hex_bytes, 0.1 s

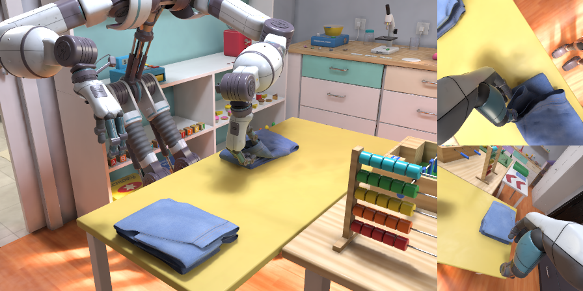R -299 431 1052, -7 100 6, 62 9 -78, 69, tips 21 14 153, 30 102 154, 6 103 155. L 98 560 1305, 50 64 58, 41 -77 49, 29, tips 21 -33 153, 30 -83 155, 6 -83 155. Base. Camera 635, -1 39 92, 100 2 0

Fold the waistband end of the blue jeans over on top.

8008008008008008006B78008008008008008008008008007FF8007F6800800800C27800800800800800800800800800800800800
